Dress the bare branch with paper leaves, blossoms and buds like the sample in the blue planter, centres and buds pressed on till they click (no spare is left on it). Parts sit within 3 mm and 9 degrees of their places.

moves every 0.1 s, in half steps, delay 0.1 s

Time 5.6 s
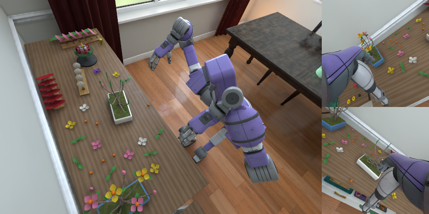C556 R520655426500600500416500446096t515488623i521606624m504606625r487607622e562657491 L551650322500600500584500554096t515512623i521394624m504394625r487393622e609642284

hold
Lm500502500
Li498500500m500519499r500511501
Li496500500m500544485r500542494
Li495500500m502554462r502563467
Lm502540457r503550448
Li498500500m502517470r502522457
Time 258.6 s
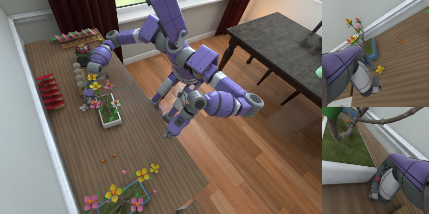C556 R414727405495597478479478405005t518532605i518560607m506543571r490540564e439678510 L534680332500600500569500573009t517470606i518436607m507457574r490459566e625646358

Rt500504499i501496499m500500497r500500497
R500496500m500500497r500501497
R498476502m500500497r500501497
R494452501500504500500m500500497r500501497
R483428505500508500500t500502499i500497499m500501498r500501498
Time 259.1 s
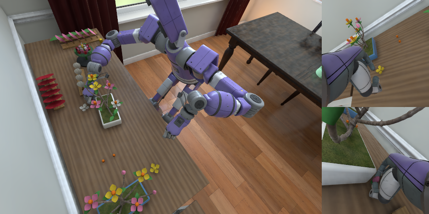C556 R414725405495597478479478405004t518533606i519560608m506544566r490541559e439678510 L534680332500600500569500573009t517470606i518436607m507457574r490459566e625646358

R472412507500510500500r500501500
R462404507500512500500t500501499i500498499m500500501r500500501e486462499
R460404504500514500500m500500502r500500502e485462493
R465404499500514500500m500500503r500499503
R473400492500516500500i500498499m500500503
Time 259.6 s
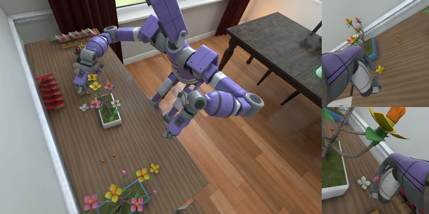C556 R406702406493597479469477408005t518533606i518561608m506544566r490542558e436669510 L534680332500600500569500573009t517470606i518436607m507457574r490459566e625646358

R489398485500520500500t500501500r500499502
R507402477500522500500r500500501
R530408465500524500500i501497499
R547418459500526500500t500503499r500500499
R560438457500526500500m500500499
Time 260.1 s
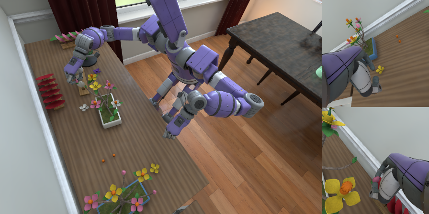C556 R405676401490597480452478415005t518532607i518561608m506544568r490541561e432662500 L534680333500600500569500573009t517470606i518436607m507457574r490459566e624646358

R563460460500526500500i500497499e493478435
R549486471500522500500
R530502484500516500500t500502499
R516508493500510500500i500498499m500500501r500500501
hold
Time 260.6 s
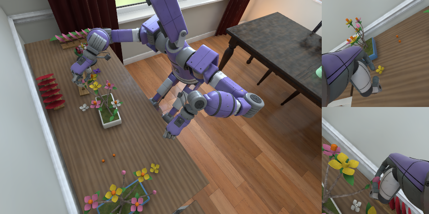C556 R418667392485597483435478427005t518532607i518560608m506544567r490541560e430659486 L534680332500600500569500573009t517470606i518436607m507457574r490459566e625646358

Rt500502499m500500502
Rr500500501
hold
R500506500502500500500
R500510500504500501500
R500512500504500501500
